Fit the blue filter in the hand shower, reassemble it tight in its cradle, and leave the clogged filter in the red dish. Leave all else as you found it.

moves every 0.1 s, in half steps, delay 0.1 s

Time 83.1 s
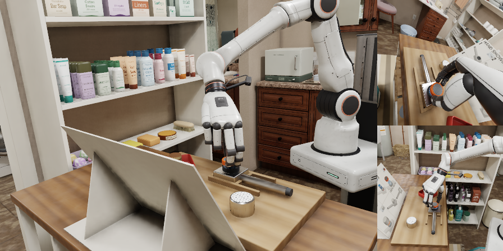C516 R524588459500600500510500400044t521530677i534595678m509595678r485560581l469559574e605483513

hold
Rt500504500i500498500m500499500
R499506498t500501500i500500501m500500501
Rt500499500i500501500m500501500
Rt500498500i500502500m500502500
Rt500498500i500502499m500502499
Rt500497500i500503500m500503500
Rt500493500i500510500m500510500r500498503l500499502
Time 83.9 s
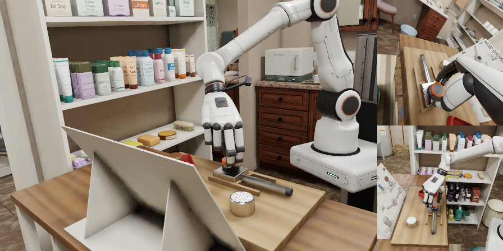C516 R524589459500600500510500400048t521529677i534597678m509597678r485560581l469559574e605483513

Rt500496499r501496505l501496505
Rt500499500m500507500r500498509l501497505
Rt500501500l501499503
R499494496t500498500i500504500m500504500r500501505l501500502
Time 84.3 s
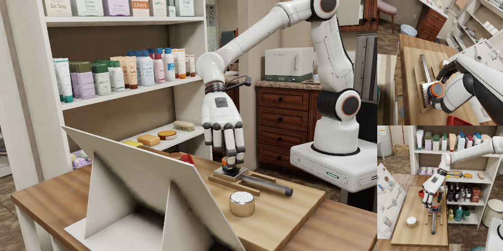C516 R524589459500600500510500400062t521524677i534607678m509607678r486557588l469556579e605483513

R499478496t500495500i500506500m500506500r500500503l501500502
R499468480500496500500r500500503l500500502
R499468450500490500500l500500502
R500478423502484499500l500500503
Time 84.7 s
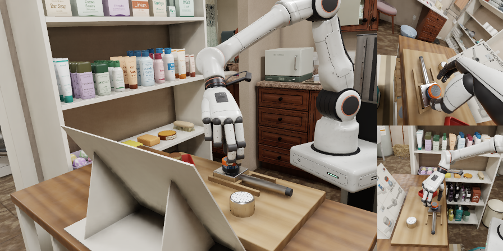C516 R524584458500600499511499401071t521521677i534612678m509612678r486557592l470556581e606483513

R501492409502484499500
R501502406500484500500l501500502
R501504404498484501500
R501504406498484501500
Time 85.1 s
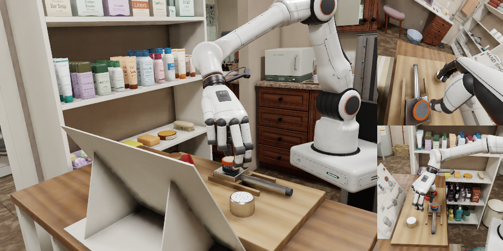C516 R524581440500600501523501403072t521520677i534613678m509613678r486557594l469556584e600486507

R500504412497484500500
R500504423497484500500
R500504439497484500500
R500502460497488500500
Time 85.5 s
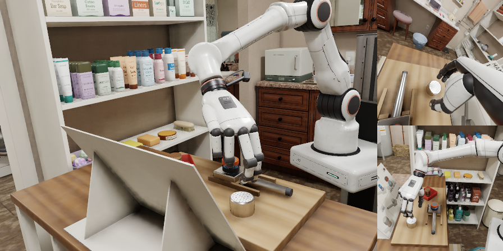C516 R524581421500600501535501406073t521520677i534613678m509613678r486557594l470556584e593491497

R498504483
hold
hold
hold
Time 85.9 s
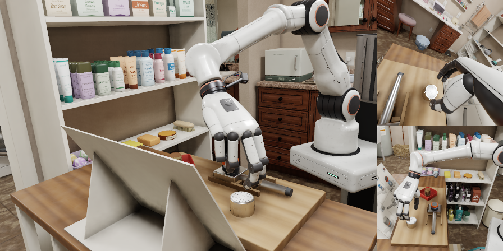C516 R525581416500600500540500408073t521520677i534613678m509613678r486557594l470556584e590493494

R499526493t500502500i500499500m500499500
R501552489t501507499i500496499m500497499r500500498l500500499
R501570489t500502500i500499500m500499500r500499500l500500501
R500572494t500507499i500496499m500496499r500500498l500500499
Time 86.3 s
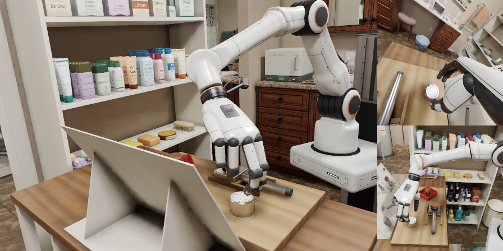C516 R525586416500600500540500408069t521522677i534612678m509612678r486557594l470556584e589494493

R499562498t500498500i500500501m500499500r500500501l501500501
R497542497
R499524498m500501501
R499510498
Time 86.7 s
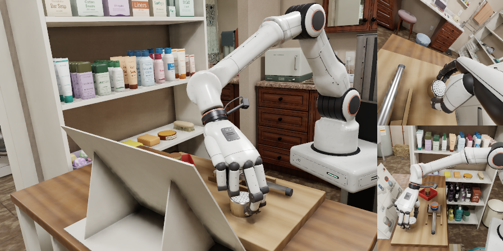C516 R525598415501600500540500408065t522524676i534610678m509610677r486557593l470556584e586497491

Ri500500499
Rt500503500i500496499m500497500
Rt500505501i500494500m500495500
Rt500505500i500495500m500495500
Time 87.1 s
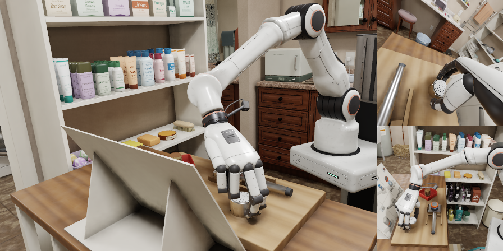C516 R525599415500600500540500408066t522523676i534610678m509610678r486557594l470556585e586497492

Rt500504500i500495500m500495500
Rt500505500i500494500m500495500
Rm500495500
Rt500499500i500501500m500495500
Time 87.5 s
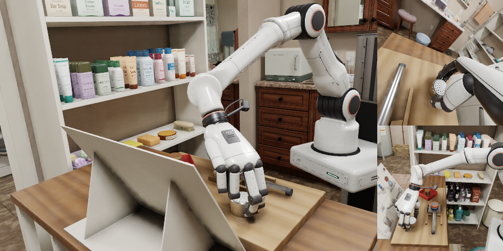C516 R525599415500600500540500408055t522528677i534603678m509604678r486557594l470556585e586497492

Rt500508499i499497499m500497499r500500499l500500499
Rt501517496i499492498m500494497r500500496l500500496
Rt502525495i499489498m499491497l501500496
Ri499489498m499490497r500500496l501501496
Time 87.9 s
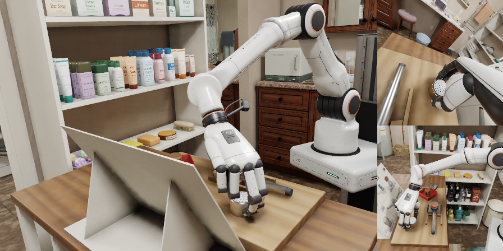C516 R525599415500600500540500408052t522530676i534602678m509602678r486557591l470556582e586497492

Ri498487498m500488497r500500496l501501496
Rr500500496
Rm500489497r500501496l500501497
Rt501523495r500501496l500501497
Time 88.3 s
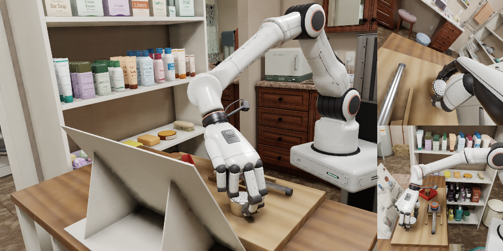C516 R525599415500600500540500408051t522530677i534602678m509602678r486557586l470557577e586497492

R499502496
R499494496r500501496l500501497
R497482497500498500500
R497458497501490502500
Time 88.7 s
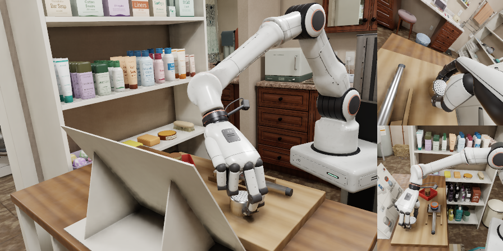C516 R525598415500600500540500408051t521530676i534602678m509602678r486558582l469558574e587497492

R497440500501482502500r499502498l500501498
R498432510502480499500
R498438525502480499500
R497462551502478499500r500502499
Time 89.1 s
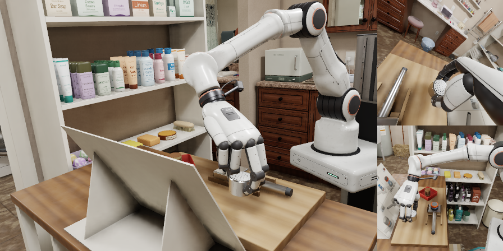C516 R525584417499600500551500414051t521530676i534602678m509602678r486560580l469559572e588496493

R495486571503478497500
R493500580502480496500
R494504585503480497500
R496504586503478497500
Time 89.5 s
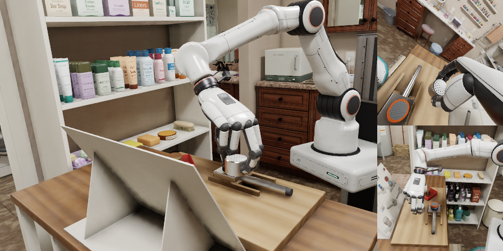C516 R524580436499600499566500425051t521530676i534602678m509602678r486561579l469559572e588493499

R497504582503478497500
R496506578504478499500
R495504571504480499500
R495504558505480496500
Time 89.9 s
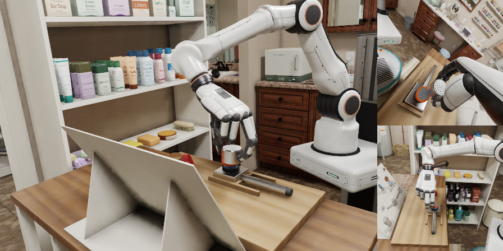C516 R524580452498600498576500435051t521530676i534602678m509602678r486561579l469559572e589492503

R496506541505480496500
R499506520504488499500
R498504504504496499500
hold
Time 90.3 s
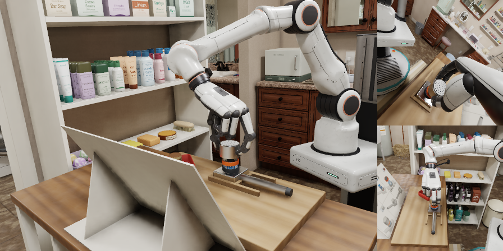C516 R524580460499600499583500444051t521530676i534602678m509602678r486561579l469559572e587492505

hold
R499512498
R499520498
R499520498
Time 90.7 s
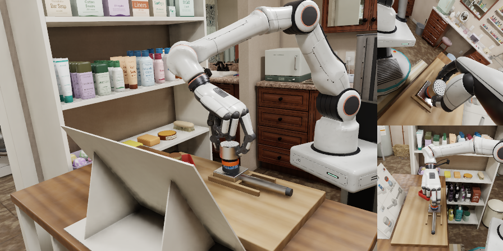C516 R524581460500600500583500444051t521530676i534602678m509602678r486561579l469559572e587493504

R497516497
R497516497
R500516497
R500516497
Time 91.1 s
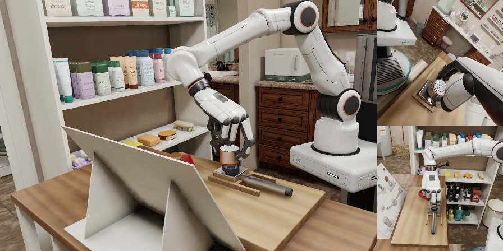C516 R524584460500600500583500444051t521530676i534602678m509602678r486561579l469559572e586493504

R497518497
R497522497
R499522498
R499516498
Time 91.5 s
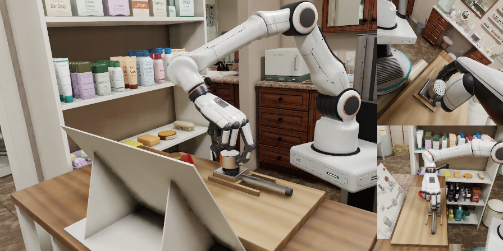C516 R524589460500600500583500444051t521530676i534602678m509602678r486561579l469559572e585494503

R497514497
hold
hold
R497510497500518500500
R497510497500542500500
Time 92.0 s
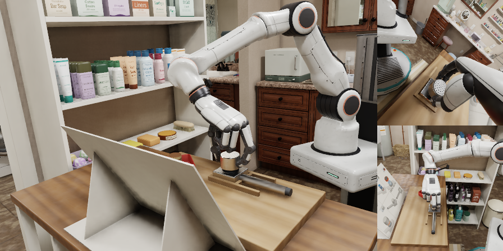C516 R524589460500600500583500444051t522530676i534602678m509601678r486561579l469559572e585494503

R499510496500570503500
R499510496500592503500
R499508498498604501500
R499508498497604503500
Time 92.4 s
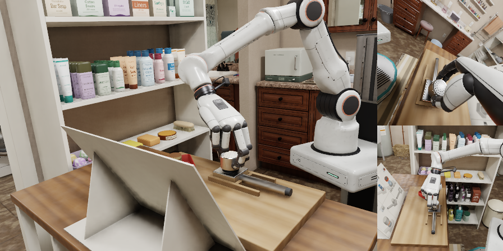C516 R524589460501600501546501411051t522529677i534601678m509601677r486561579l469559572e594488509

R500508497498594504500
R500508497498586504500
R500508497498576504500
R500508497500560503500
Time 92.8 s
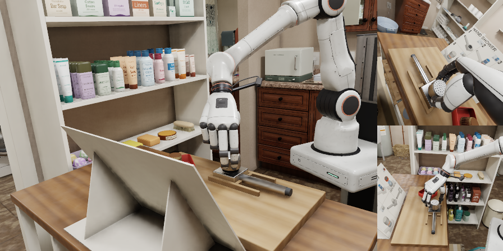C516 R524589460501600500475500403051t521529676i534600678m509600677r486561579l469559572e614481515

R500508497500550503500
R500508497501546502500
R500508497501544502500
R500508497501538502500
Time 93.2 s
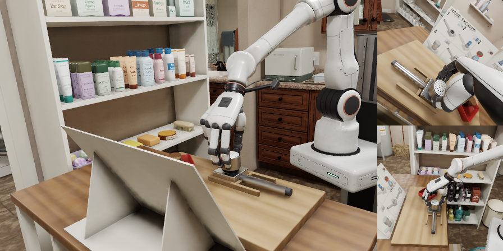C516 R524589460501600500438500422051t521529676i534601678m509601678r486561579l469559572e625479518

R502506496501534502500
R502506496501530502500
R500506494501528502500
R500506494501530502500
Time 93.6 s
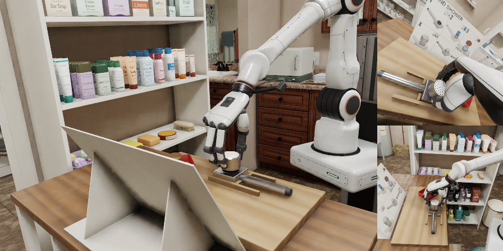C516 R524590460501600499419500441051t520529676i534601678m509601678r486561579l469559572e630479520

R500506494500530500500
R500506494500530500500
R500506494503532500500t504523495
R502506493503532500500
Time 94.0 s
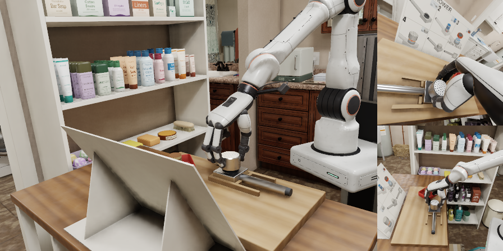C516 R524590460500600499408500461051t520529676i534601678m509601678r486561579l469559572e631479520

R500508494500534500500
R499506496500534500500
R500506494502534499500
R500508494503536500500
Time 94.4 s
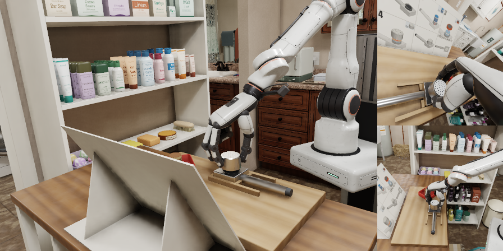C516 R524590460500600499401500486051t520529676i534601678m509601678r486561579l469559572e630479520

R500508494502554499500t505524495m500490497
R499506496502572499500
R498506494502584499500
R498506494502592499500
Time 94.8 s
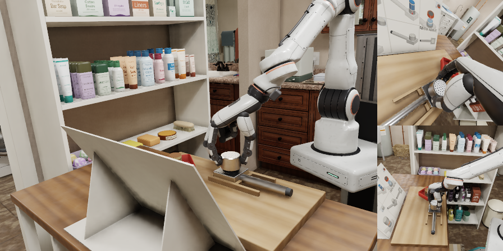C516 R524590460500600499406500534051t521530676i534601678m509601678r486561579l469559572e622480512

R498506494503600497500
R496506495502602496500
R496506495500602497500
R496506495500602497500
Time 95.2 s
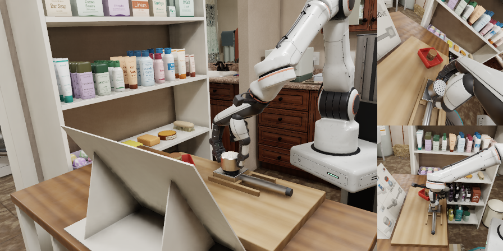C516 R524590460499600499447500585051t521529676i533601678m509601678r486561579l469559572e611484500

R496506495500604497500
R497506497500604497500
R496506498499604496500
R496506498497604497500
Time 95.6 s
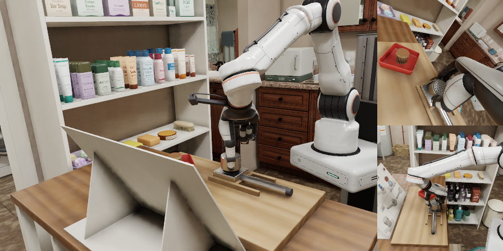C516 R525590460498600500523500597051t521529676i534601678m509601678r486561579l469559572e595493488

R496506498499584498500t502513498i499493499m500495499
R496504498499542498500t500501500i500499500m500499500
Rt500499500i500501500m500501500
Rt500499500i500502500m500502500
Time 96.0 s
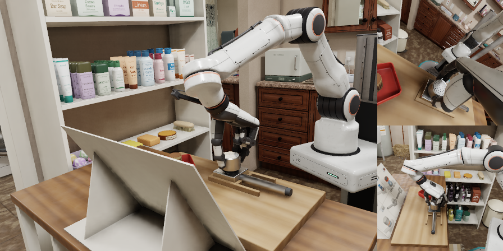C516 R525590460499600500573500568053t521528677i534602678m509602678r486561579l469559572e585500487

Rt500499500i500502500m500502500
Rt500498500i500503500m500503500
Rt500493500i500507500m500507500r500499502l500499502
Rt500494500r500497509l501497508
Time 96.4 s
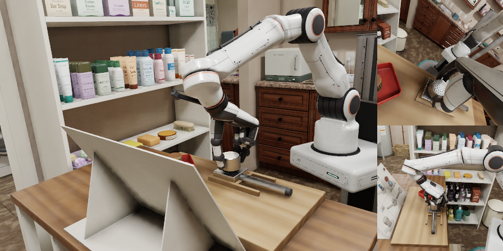C516 R524590460500600500573501568057t521526677i534604678m509604678r486561579l469559572e585500487

Rt500498500r500498506l501498506
Rr500496506l502497505
R497502497502492499500r500497505l501498504
R497502497502474499500l501498504
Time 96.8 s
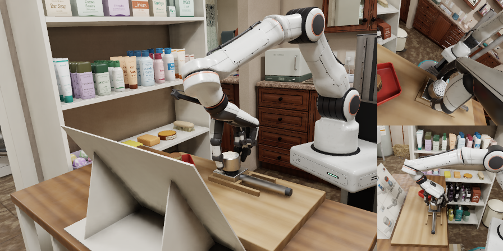C516 R524590460500600500573501568067t521522677i534610678m509610678r486558586l469556578e585500487

R499502496500448500500r500500503
R499502496500420500500r500501502l500500502
R499502496501404502500r500501502l500501502
R498502494501398502500
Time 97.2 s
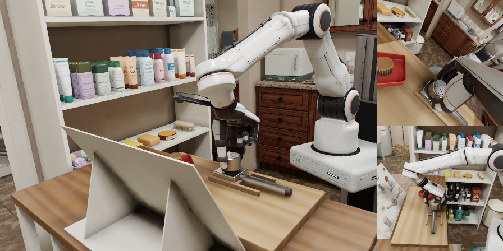C516 R524590460501600499533501595067t521523677i534610678m509610678r486556592l470555583e594494488

R498500494501396502500r500501502
R499500496501398502500
R502500496500400503500
R500500494500398503500
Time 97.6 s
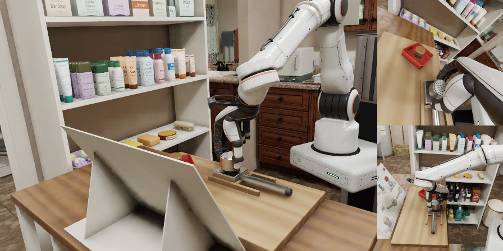C516 R524590460501600500464501593067t521523677i534610678m509610678r486557594l470555584e606486495

R502500496500398503500
R502502496498402501500
R502502496498408501500
R500500497498426504500
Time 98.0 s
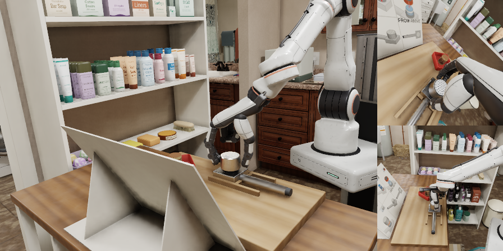C516 R524590460502600501409501541067t521523677i534610678m509610678r486557594l470555584e621480511

R499500498497440503500
R499500498497446500500
R497500497498454501500
R497500497497464503500
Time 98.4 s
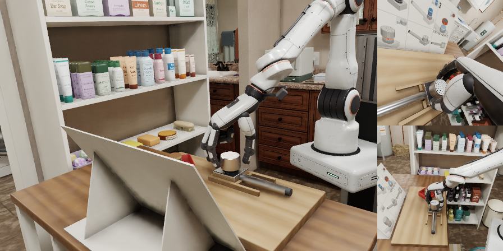C516 R525590460502600501400502490067t521523677i534610678m509610678r486557594l470555584e629479519

R499502498497470503500
R497502497498472501500
R497502497499472498500
R497502497499472498500
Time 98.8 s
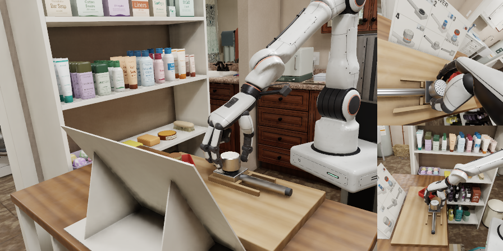C516 R525590460500600501407500464067t521523677i534610678m509610678r486557594l470555584e631479520

R497502497498472501500
R497504497498472501500
R497504497499470498500
R499502496499470498500
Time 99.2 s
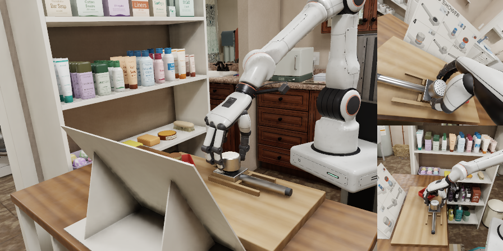C516 R524590460500600501417500444067t521523677i534610678m509610678r486557594l470555584e630479520

R499502496499468498500
R500502497502468499500
R499502496499470498500
R499502496499464498500
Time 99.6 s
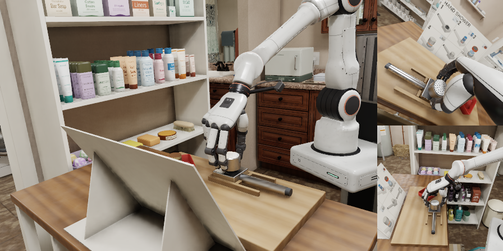C516 R524590460500600501433500426067t521523677i534610678m509610678r486557594l470555584e627479519

R499504496500452497500
R497504497500442497500
R497504497499436498500
R499504498500424497500
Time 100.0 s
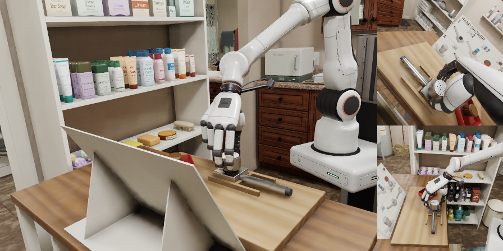C516 R524590460499600500470500405067t521523677i534610678m509610678r486557594l470555584e615481516

R499506498502412499500
R497506497502406496500
R497506497503400495500
R497506500505398496500
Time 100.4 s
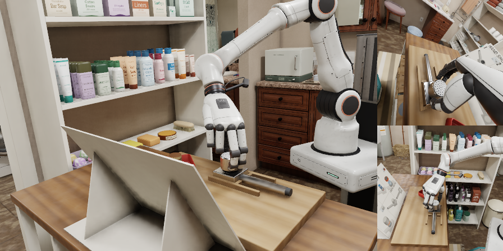C516 R524590460498600499528500404067t521523677i534610678m509610678r486557594l470555584e601485512

R499506498505400496500t500502500i500497500m500498500
R497506497503434495500t500505500i500494500m500495500
R497508497503474495500i500494500
Rt500505500i500494500m500495500
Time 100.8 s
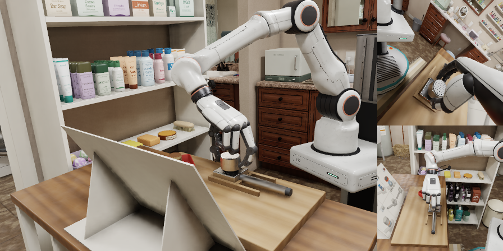C516 R524590459498600498582500443063t521524677i534608679m509608678r486557594l470555584e586493504

Rt500504500i500493500m500495500
Rt500499500i500493500m500495500
Ri500499499m500495500
Rt500504500i499496499m500499500
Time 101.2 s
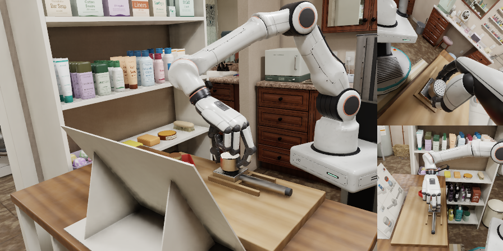C516 R524590460500600499583500444055t521526677i534602679m509602678r486557594l470555584e585494503

Rt501514498i499493498m500497498r499500497l500500498
R497504497502504499500t502522496i499488498m500493497r500500496l501500496
R497504497500538500500t502525495i499487497m500490497r500500496l501501496
R499504496500580500500i498486497r500500496l501501496
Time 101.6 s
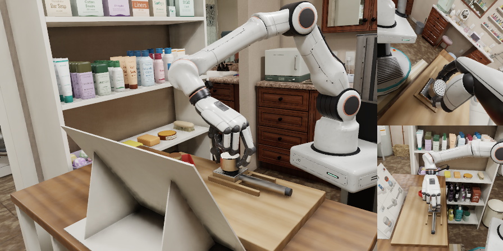C516 R524590460500600500580500440052t521528677i534601678m509601677r486557591l470556582e585494504

R500504497498602501500r500500496l501501496
R497502497498606501500r500500496
R497502497500602503500r500501496l500501497
R499504498498598504500t503524495r500501496l500501497
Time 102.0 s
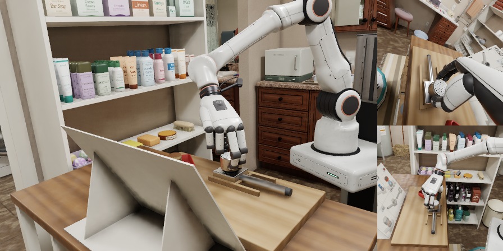C516 R524590460502600501517501402051t521528677i534601678m509601677r486557586l470557577e599486511

R500502497497586505500
R500502497498570504500r499501496l500501497
R499502496500558503500
R499502496500554503500
